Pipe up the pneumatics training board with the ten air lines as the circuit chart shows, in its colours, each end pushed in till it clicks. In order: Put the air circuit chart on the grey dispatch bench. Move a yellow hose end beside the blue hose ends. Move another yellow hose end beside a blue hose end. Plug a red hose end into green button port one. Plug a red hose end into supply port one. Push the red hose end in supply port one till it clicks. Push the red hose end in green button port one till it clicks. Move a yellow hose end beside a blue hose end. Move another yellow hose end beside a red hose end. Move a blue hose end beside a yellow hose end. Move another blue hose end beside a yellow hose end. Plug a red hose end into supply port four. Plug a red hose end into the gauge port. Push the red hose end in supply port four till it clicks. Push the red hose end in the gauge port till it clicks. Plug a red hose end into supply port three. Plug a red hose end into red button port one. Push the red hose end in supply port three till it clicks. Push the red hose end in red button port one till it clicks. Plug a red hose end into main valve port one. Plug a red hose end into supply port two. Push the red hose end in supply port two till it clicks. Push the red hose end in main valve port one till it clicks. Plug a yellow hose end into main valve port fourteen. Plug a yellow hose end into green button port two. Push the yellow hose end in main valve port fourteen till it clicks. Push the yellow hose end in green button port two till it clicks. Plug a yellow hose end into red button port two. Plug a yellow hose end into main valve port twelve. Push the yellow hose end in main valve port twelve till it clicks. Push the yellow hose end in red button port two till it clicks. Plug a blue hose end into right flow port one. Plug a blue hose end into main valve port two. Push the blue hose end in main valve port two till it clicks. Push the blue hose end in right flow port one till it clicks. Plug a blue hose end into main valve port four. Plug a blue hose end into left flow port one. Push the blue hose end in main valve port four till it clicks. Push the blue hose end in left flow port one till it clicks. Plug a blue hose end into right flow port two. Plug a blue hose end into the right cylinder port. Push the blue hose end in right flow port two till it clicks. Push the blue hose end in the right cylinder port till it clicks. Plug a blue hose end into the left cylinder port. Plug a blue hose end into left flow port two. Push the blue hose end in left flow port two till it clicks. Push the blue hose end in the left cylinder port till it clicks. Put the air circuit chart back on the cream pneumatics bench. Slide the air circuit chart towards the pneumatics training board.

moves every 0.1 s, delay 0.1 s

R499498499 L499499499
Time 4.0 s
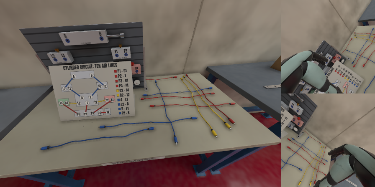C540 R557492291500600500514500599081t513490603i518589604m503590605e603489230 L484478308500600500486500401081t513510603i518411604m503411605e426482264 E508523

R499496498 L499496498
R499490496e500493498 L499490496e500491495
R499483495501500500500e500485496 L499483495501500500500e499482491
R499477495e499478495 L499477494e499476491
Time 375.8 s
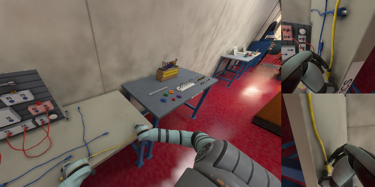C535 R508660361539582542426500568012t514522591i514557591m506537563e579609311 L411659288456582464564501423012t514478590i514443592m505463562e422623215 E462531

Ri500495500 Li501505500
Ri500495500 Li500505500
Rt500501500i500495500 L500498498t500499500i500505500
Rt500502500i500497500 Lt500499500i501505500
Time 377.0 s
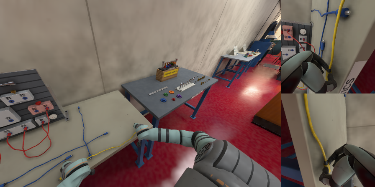C535 R507658360538582542426500568003t515527590i515548591m506537558e579609311 L411657288456582464563500422003t515473590i515452591m505463558e422623214 E462531

R479476488499488498500 L493477497499514499500
R472474484498484498500m500500498 L490474497499519498500
R467472481498481498500 L488473497498522497500m500500498
R465472481498480497500e484489519 L488473497497524497500
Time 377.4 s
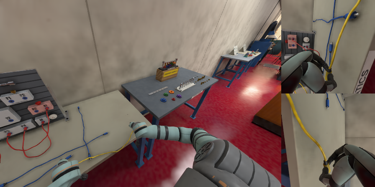C535 R497647355532582548414504550003t515527590i515548591m506537555e576605316 L408646288450583475542498409003t514472589i515452591m505463555e408617209 E462531

R464472481498479497500t501508497m500500498 L487473497497525498500
R465472481498479497500 L487473497497524498500t501493498m500499498
R465472480497479497500 L488472497497524498500e465464484
R465472480497479498500 L488472497497524498500
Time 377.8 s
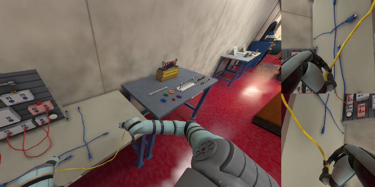C535 R481635347520582554403510521003t515528590i515548592m506537553e567600325 L402635287446583490506492400003t514472590i515452591m505462553e392603202 E462531

R465472480497479498500 L487472497497524498500
R465472481497479497500 L487473497497524498500
R465471482498479497500 L487472497496525499500
R465472481498479498500 L487472498497524499500
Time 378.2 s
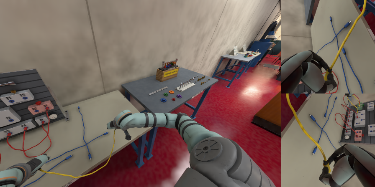C535 R467625340508583555401514493003t515528590i515548592m506537553e557596330 L398625287446584505474488404003t515472590i515452591m505462552e384591197 E462531

R468474483497481498500 L488474498497522499500
R472477485497483498500 L490476498497520499500
R480482489498487499500 L492482499498515500500
R488488492499492499500 L495489499499509500500
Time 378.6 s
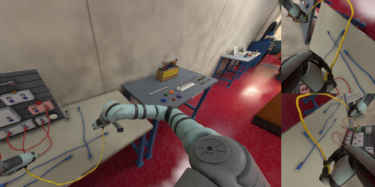C535 R452614333495585552408517464003t515528590i515548592m506537553e544589335 L393614287451585518443484420003t515472590i515452591m505462552e379577192 E462531

R495493496 L499493499499505499500
hold
R501498500500500501500
hold
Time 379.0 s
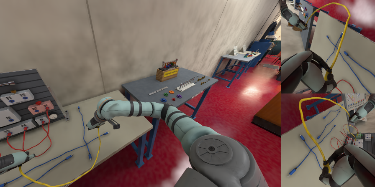C535 R449611331493586551411518458003t515528590i515549592m506537553e540586336 L392611287453586522435483426003t515472590i515452591m505462552e378574191 E462531

hold
R501499499 B505503500
B514509500
B524516500
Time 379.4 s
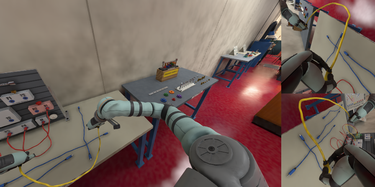C535 R448611331491585551411517457003t515528590i515549592m506537553e537587337 L391611287453585522436483425003t515472590i515452592m505462552e375574192 E462531

B533522500
L494502501 B541527499
B547531499
B550534500
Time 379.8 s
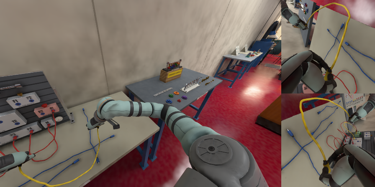C535 R448611331492585551411517457003t515528590i515549592m506537553e539587336 L391611287453585521436483425003t515472590i515452592m505462552e377574192 E462531

B552535500
B553535500
B551534500
B546532500
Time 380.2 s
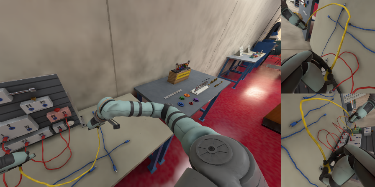C535 R449611331492585551411517458003t515528590i515549592m506537553e540587336 L391612287453586522436483425003t515472590i515452592m505462552e378574191 E462531

B540527500
B533522499
B525516499
B515510500
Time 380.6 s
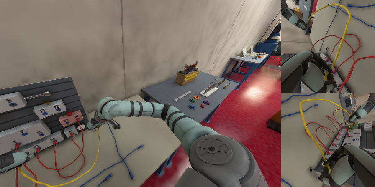C535 R450612330492585551411517458003t515528590i515549592m506537553e542587336 L393612286453586521435484425003t515472590i515452592m505462552e379574191 E462531

hold
hold
B500500500
R499498500t501512494i502488492 L502500503500501500500t503488495i503512493m500500501
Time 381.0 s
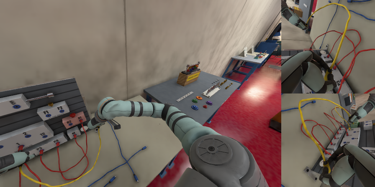C535 R449611330492585551411517458003t515528590i515549592m506537553e541587336 L392611286453585522436483425003t515472590i515452592m505462552e378574191 E462531

R493498502500498500500t502518490i504482488 L500504509499503499500t503482490i504517488
R489496503501496501500t502518489i503482487 L501506517499505499500i504518488
R485493504502495502500t502519489i502481487 L506508526499508499500t502481489
R482490504503493502500t503519489 L507509530499510499500
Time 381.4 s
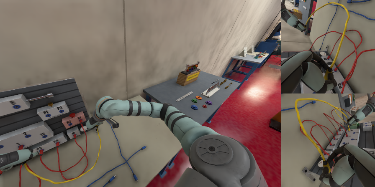C535 R445610331489585552413517454002t515528590i516548592m506537553e538586336 L393614292455586523431483430002t516471590i515452592m505462553e379577199 E462531

R480489504504492502500i504481486m500501500 L504511531499510500500i504518487
R480490504503492502500 L498512529499508500500
R480490504503492502500 L493511523499505500500
R484492503503494502500 L492509516500503500500
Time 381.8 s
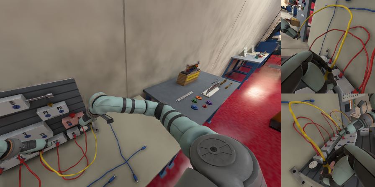C535 R437607333482582554417517446003t515528591i515548592m506538553e531584336 L393619304459587527423482439002t515471590i515452592m505462553e381580209 E462531

R490494502502496501500 L494505510
R495495500501497501500 L497502505
hold
R501498499
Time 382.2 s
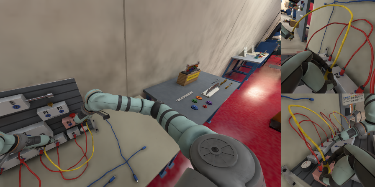C535 R431605335477581554421517441003t515528591i515548592m506538553e528583335 L390622310460588527421482441002t515471590i515452592m505462553e383582214 E462531

hold
hold
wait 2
R502499500
hold
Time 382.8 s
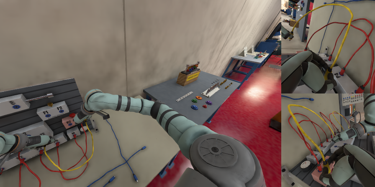C535 R431605335476580554421517441003t515528591i515548592m506538553e528583335 L390622310460587528421482441002t515471590i515452592m505462553e383582214 E462531

hold
hold
L498499502498501498500
L495499505496501497500
L494499507495501497500
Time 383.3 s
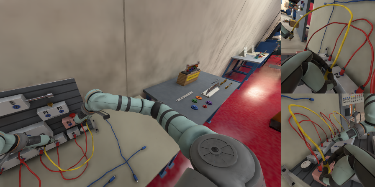C535 R431605335476580555421517441003t515528591i515548592m506538553e528583335 L389623311462589526420483442002t515471590i515452592m505462553e383581216 E462531

L493498508496501497500
L494498508498501498500
L495498506
L496498504
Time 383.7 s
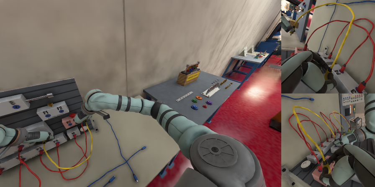C535 R431605335476580554421517441003t515528591i515548592m506538553e528583335 L386623314466591522419483444002t515471590i515452592m505462553e385580221 E462531

L496498504
L495498504
L495498503t502483490m500500499
hold
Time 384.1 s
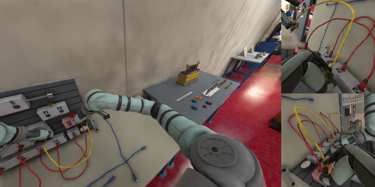C535 R431605335476580555421517441003t515528591i515548592m506538553e527583336 L384623316466591522419483444001t516471589i516452592m505462553e385580223 E462531

hold
hold
hold
hold
hold
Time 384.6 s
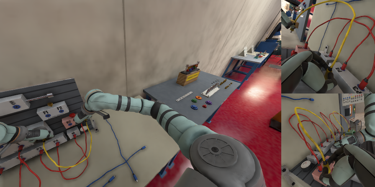C535 R431605335476580555421517441003t515528591i515548592m506538553e527583336 L384623316466591522419483445001t517471589i516452592m505462552e385580223 E462531

hold
R500499500 L498498501t500488495i502513492
L499498500t500497499i500504498
L500499500t500501500i500499500
L501499500t500502500
Lt500502500i500499500
L501498499t500502500i500498500
